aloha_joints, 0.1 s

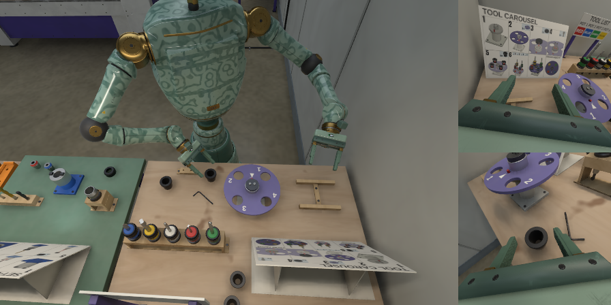R joints 52 49 -114 122 -13 -59 -70, 342 -117 77, 66 45 -61, 56 -83 -1, 75. L joints 34 50 -37 87 -92 36 -54, 595 267 228, 69 -61 -40, -66 -75 1, 75. Torso joints 424. Base. Camera 921 -215 971, -56 20 -81, 38 93 -3
[0.600, 0.866, -0.638, 1.511, -1.611, 0.629, -0.947, 0.68, 0.909, 0.864, -1.987, 2.124, -0.235, -1.026, -1.227, 0.68, 0.424, 0.000, 0.000, 0.000]

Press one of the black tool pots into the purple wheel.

[0.600, 0.866, -0.638, 1.511, -1.611, 0.629, -0.947, 0.68, 0.908, 0.863, -1.987, 2.122, -0.236, -1.026, -1.226, 0.68, 0.424, 0.000, 0.000, 0.000]
